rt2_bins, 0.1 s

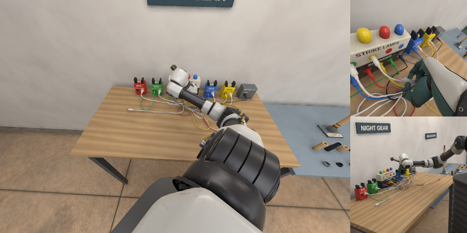R 376 -611 104, 24 -5 -97, -42 -91 -6, 2, tips 18 34 106, 19 56 107, 7 45 62, -10 43 56, -22 42 50. Base. Head -51 49. Camera 49 -67 627, 40 -51 -76, -78 -62 1

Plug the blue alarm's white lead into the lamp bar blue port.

0 124 119 127 125 120 106 255 128 128 128 128 128 128 128 128 128 128 128 128 128 128 128 128 128 128 128 128
